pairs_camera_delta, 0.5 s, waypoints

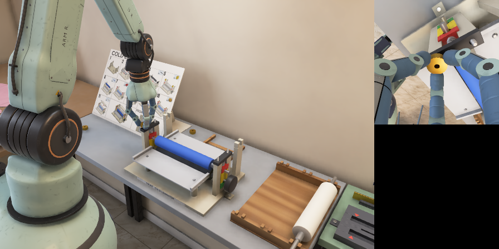R -141 -7 1007, 1 87 49, 98 8 -16, 19, tips 0 -16 147, 16 9 147, -15 9 146. Base. Camera 644, 0 -87 -49

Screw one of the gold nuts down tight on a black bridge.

position x=+0 y=+1 z=-1 rotation rx=+0.5 ry=+59.1 rz=+33.4 grip=-15 thumb thumb_x=+0 thumb_y=+9 thumb_z=-4 index index_x=-13 index_y=-6 index_z=-7 middle middle_x=+9 middle_y=-8 middle_z=-6 | base forward=+0 left=+0 turn_left=+0.0
